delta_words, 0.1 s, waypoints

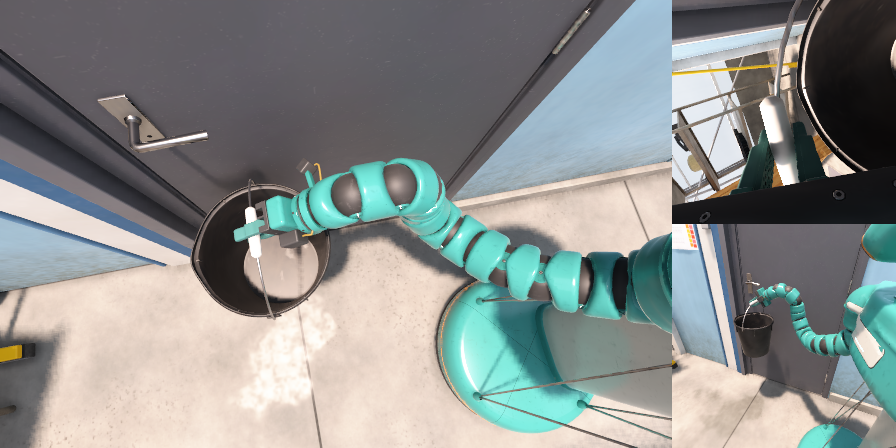R -160 634 142, -85 51 -17, 50 86 10, 20. Camera 1563, -1 97 25, 100 1 0

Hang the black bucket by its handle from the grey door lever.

R right 2 up 33 away 8 cw 1 tipright 1 close 20
